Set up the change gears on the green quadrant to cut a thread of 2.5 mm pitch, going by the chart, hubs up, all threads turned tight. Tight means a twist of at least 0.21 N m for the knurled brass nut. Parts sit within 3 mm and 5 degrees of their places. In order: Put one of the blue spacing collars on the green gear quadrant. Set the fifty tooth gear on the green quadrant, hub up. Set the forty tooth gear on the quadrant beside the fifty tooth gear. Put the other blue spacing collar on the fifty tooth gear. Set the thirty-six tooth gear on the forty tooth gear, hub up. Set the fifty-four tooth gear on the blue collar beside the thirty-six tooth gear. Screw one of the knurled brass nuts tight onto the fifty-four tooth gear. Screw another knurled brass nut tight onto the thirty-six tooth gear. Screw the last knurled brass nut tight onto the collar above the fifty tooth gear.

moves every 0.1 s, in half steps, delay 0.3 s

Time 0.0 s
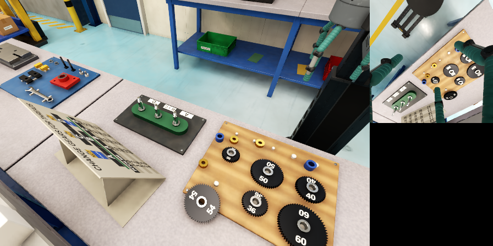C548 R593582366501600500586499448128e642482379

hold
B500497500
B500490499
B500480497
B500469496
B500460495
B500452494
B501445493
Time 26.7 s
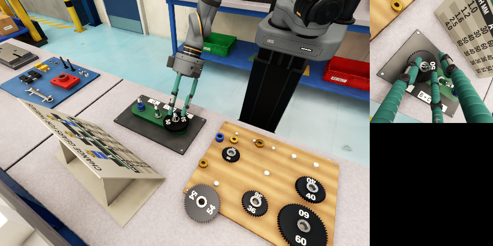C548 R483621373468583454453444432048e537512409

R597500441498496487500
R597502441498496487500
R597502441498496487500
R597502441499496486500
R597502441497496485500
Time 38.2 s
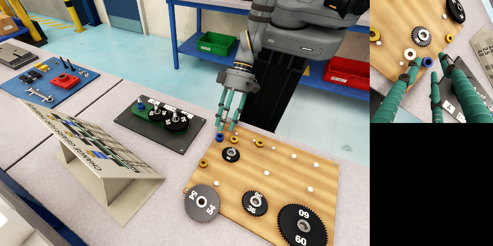C548 R526633361471579446463438431048e564519406

R486534486
R486538480500502500500
R487530481500502500483
R495518490
R498508499
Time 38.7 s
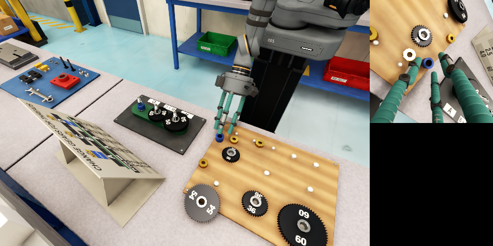C548 R524637360471579446463439430048e562523405

R500502500
hold
hold
hold
hold
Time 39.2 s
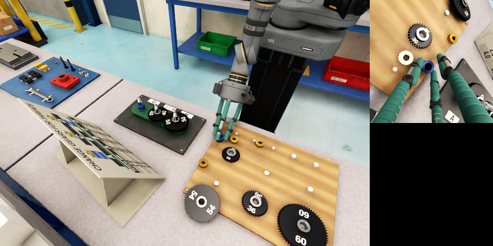C548 R523641357471579446462439431038e560527402

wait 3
R500478500
R498452499
R493430502
R485420506
R468418513
R452426520500500500500
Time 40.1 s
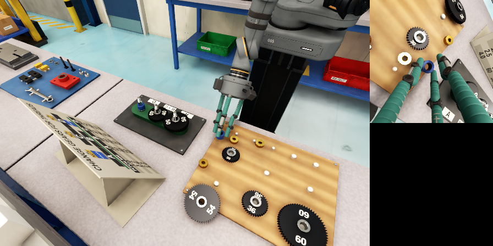C548 R523634357471579446462439431038e562523403

R431442529
R415460536
R404480539497504500500
R400494541497508500500
R403500541499510502500
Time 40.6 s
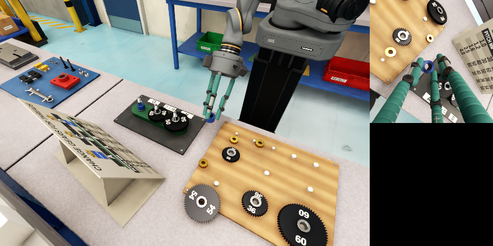C548 R511616362471579447462439430038e562506405

R407502539500510503500
R427506530500510503500
R452510520499510502500
R477506509499508502500
hold
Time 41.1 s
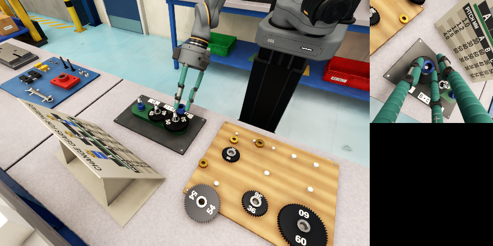C548 R485615373467579448457439433037e545508410

hold
hold
R502502501
R502508501
R500516500
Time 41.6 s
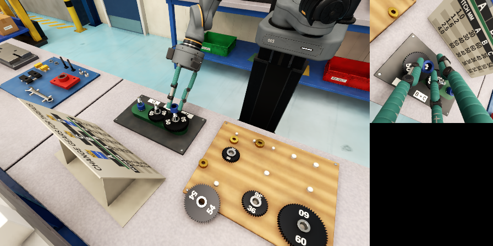C548 R481616375465579449455438436038e541511411

R500524500
R500530500
R500534500502500501500
R500536500
R503532500
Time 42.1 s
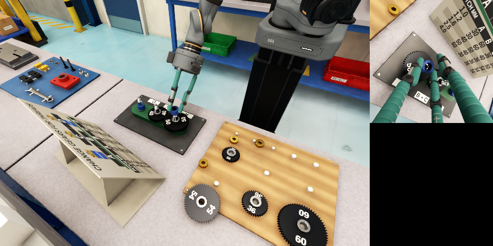C548 R481620375465578449455438436037e540513412

R503524500
R500514500
hold
hold
R501500498501500498510
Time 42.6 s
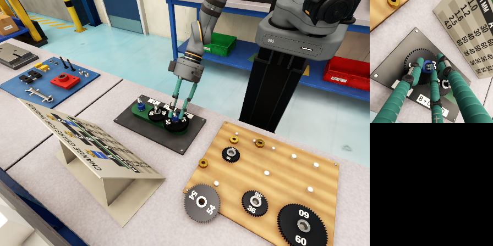C548 R481628375464578449455438435037e538521412

R501498498
hold
R500498503
hold
hold
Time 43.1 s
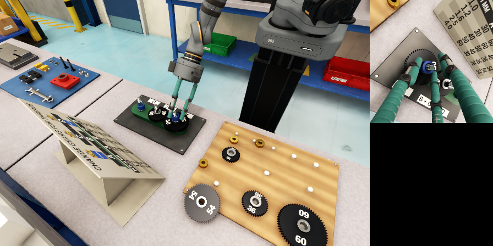C548 R481628375465579450455439435047e538520411

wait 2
R501478498
R505454494
R522444474
R541448451498500499500
R558468431496496492500
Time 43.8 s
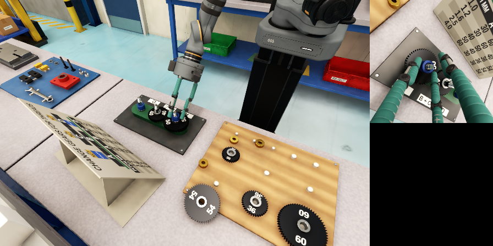C548 R481625375464579450455439435048e540516411

R566490422494494485500
R568502419491492479500
R570502417488490474500
R571500419486490473500
R570502420486490473500
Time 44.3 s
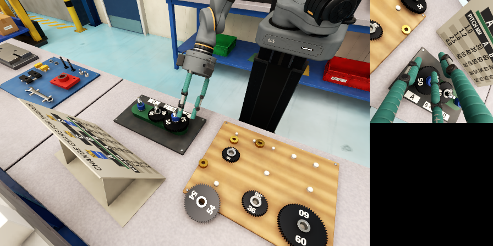C548 R493616361470580448453440436048e547509404

R571502419488490477500
R568502419491492482500
R568504419495496490500
R569506422497498497500
R567510423499490507500
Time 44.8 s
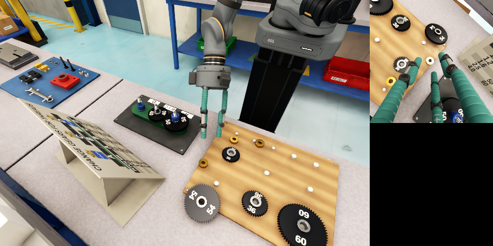C548 R512616340493578438445445437048e546509394

R564516424500480516500
R560522425501472524500
R555530429501468530500
R548542436501466530500
R539552444501466530500
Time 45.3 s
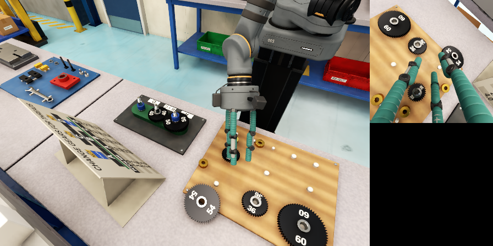C548 R530619318498577436451443433048e557512381

R522552461501470527500
R510544479500476521500
R500524494498488512500
R497508500499496504500
hold
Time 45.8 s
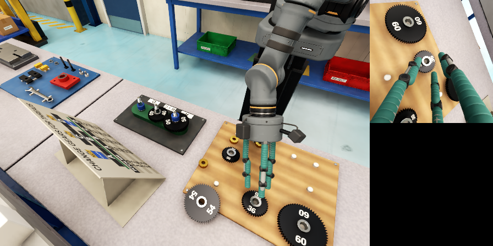C548 R542631302498577436489437423047e567525370

hold
R498514490
R497528482
R498532477
R498526480500500500483
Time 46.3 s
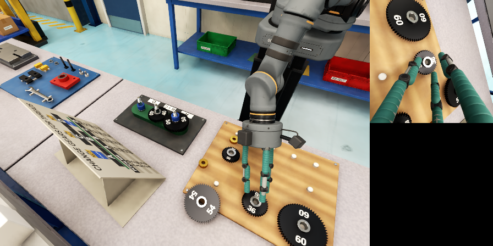C548 R542634301498577436497436423048e568528370

R499516489
R500508497
hold
hold
hold
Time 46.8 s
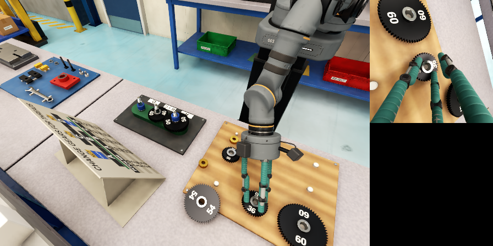C548 R542640296498577436497436423039e566535366

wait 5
R500478500
R500452500500502500500
R493424505499510502500
R487412515499520502500
R473414529498528499500
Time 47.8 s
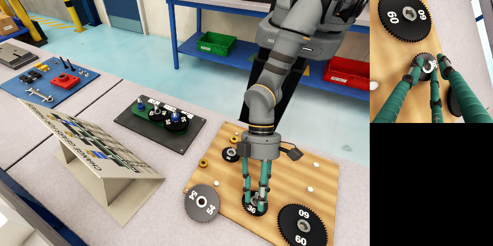C548 R542639297498577436497436423038e567534366

R458424543498534499500
R444444560500538500500
R438460571500538500500
R431476578500538500500
R426488582500540500500
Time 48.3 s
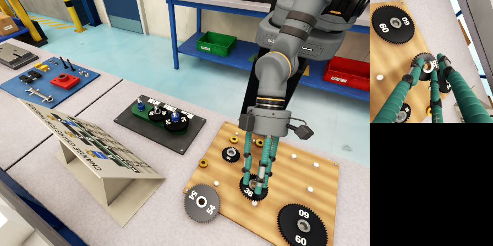C548 R536619302485577438482436426038e574517374

R426496584500540500500
R428498586500538500500
R426498584500532503500
R426498584500524503500
R426498584500514500500
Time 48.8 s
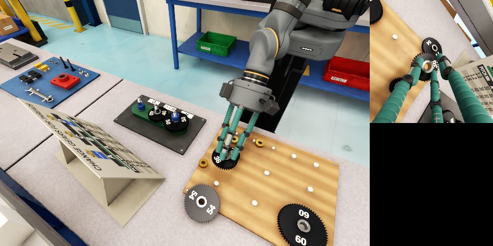C548 R518614323464577447456436437038e575512385

R425498586
R425498583
R426498582
R428498583
R428498583
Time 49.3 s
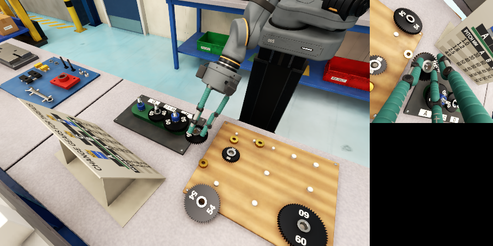C548 R498614346455577454446436446038e566512394

R429498584
R429498584
R428498583
R431500578
R446506561
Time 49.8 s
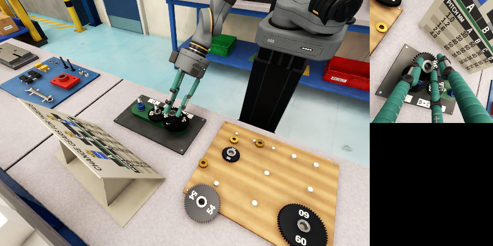C548 R478614368455577454446436446038e548512405

R465508541
R485504521
hold
hold
R501498498
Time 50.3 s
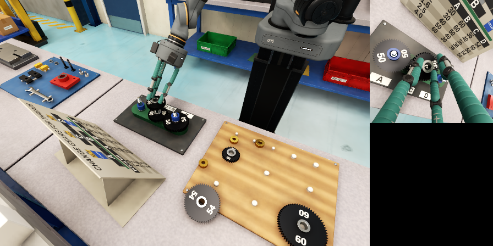C548 R462616386456577454445436446038e534515416

hold
R500506500e493500499
R502516501
R502530501
R502542501
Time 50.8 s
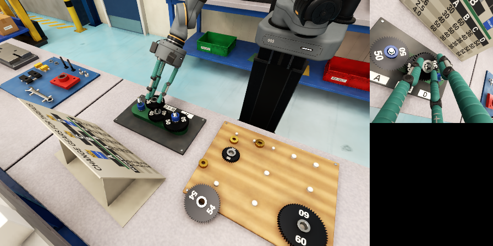C548 R462616386455577454446436446038e534515416

R502542501
R502536501
R503524500
R501510498502500501500
R501502498
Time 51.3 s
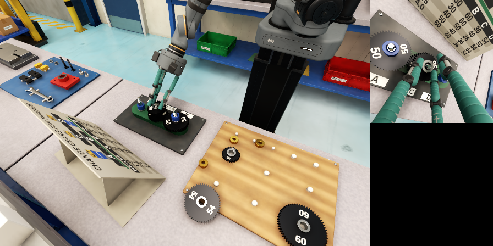C548 R462626387455577454446436446038e530523417

hold
hold
R501500498500500500510
R501496498
hold
hold
